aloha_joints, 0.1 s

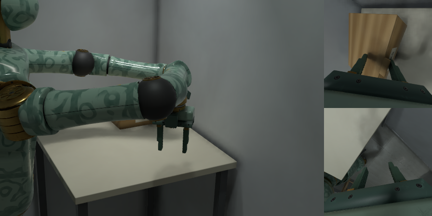R joints 120 41 -107 102 -109 97 -23, 522 -197 142, 1 0 -100, 79 -62 0, 59. L joints 95 12 -89 42 99 -131 77, 667 295 80, -2 64 -77, 1 -77 -64, 60. Torso joints 226. Base. Camera -72 -1270 723, 43 83 -35, 89 -45 3
[1.650, 0.214, -1.562, 0.735, 1.726, -2.291, 1.342, 0.55, 2.088, 0.718, -1.870, 1.788, -1.905, 1.701, -0.402, 0.54, 0.226, 0.000, 0.000, 0.000]

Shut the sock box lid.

[1.651, 0.197, -1.561, 0.719, 1.727, -2.293, 1.344, 0.55, 2.088, 0.718, -1.870, 1.788, -1.905, 1.701, -0.402, 0.54, 0.226, 0.000, 0.000, 0.000]
